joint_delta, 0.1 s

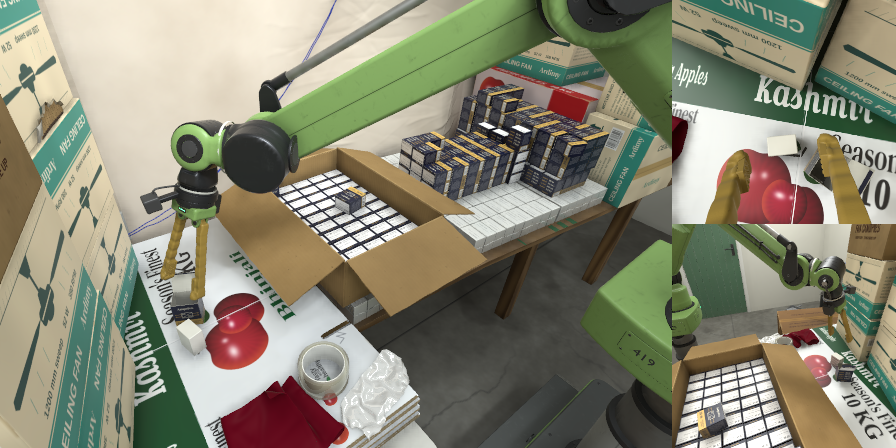R joints 47 51 121 18 78 -70, 740 -631 840, 35 6 -93, 35 -94 7, 65. Torso joints 186. Camera 823 -48 1359, -47 -65 -59, -81 58 1

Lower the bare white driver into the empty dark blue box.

R509544507556502518500
